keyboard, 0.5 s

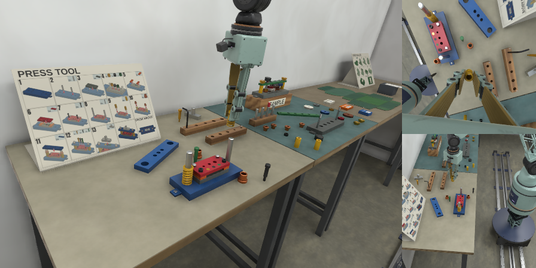R 134 280 802, 0 100 2, -29 -2 96, 26. Base. Camera 1292, 4 42 91, 99 -10 0

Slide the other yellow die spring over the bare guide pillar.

> a8 r16 s97 q22 x9
